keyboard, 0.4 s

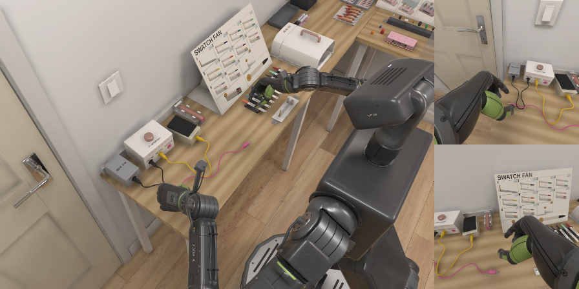R 145 934 900, -55 80 -26, -43 0 90, 17, tips 15 25 125, 15 70 126, 6 43 74, -10 40 66, -21 39 60. L -114 936 539, 8 80 60, 99 0 -13, 17, tips 15 -24 124, 15 -69 126, 6 -44 74, -10 -40 66, -21 -39 59. Base. Camera 1119, 1 80 60, 100 -1 0

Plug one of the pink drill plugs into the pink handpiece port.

R> d1 x1 L> d1 B -6 -119 -0.1
